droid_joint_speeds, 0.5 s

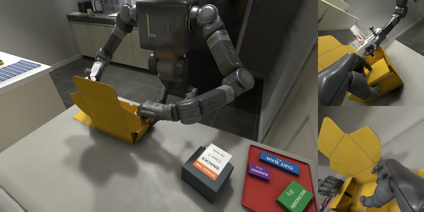R joints 17 39 -37 94 123 -21 1, 474 -81 80, 1 99 -14, 100 -1 0, 45, tips 17 6 124, 15 89 124, 6 44 74, -10 40 66, -21 39 59. L joints 38 40 -39 84 114 -68 -74, 452 127 79, 1 -50 -87, -3 87 -50, 31, tips 15 -15 125, 15 -78 125, 6 -44 74, -10 -40 66, -22 -39 60. Torso joints 347. Base. Camera 860 433 537, -68 -39 -62, -48 88 -3

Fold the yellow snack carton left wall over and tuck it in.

[0.00, 0.00, 0.00, 0.00, 0.00, 0.00, 0.00, 0.53, 0.000, 0.000, 0.000, 0.000, 0.000, 0.000, 0.000, 0.000, 0.000, 0.000, 0.000, 0.000, 0.000, 0.000, 0.000, 0.31, -0.05, -0.33, 0.19, -0.56, -0.01, 0.58, 0.68, 0.000, 0.000, 0.000, 0.000, 0.000, 0.000, 0.000, 0.000, 0.000, 0.000, 0.000, 0.000, 0.000, 0.000, 0.000, 0.000, 0.000, 0.000, 0.000]
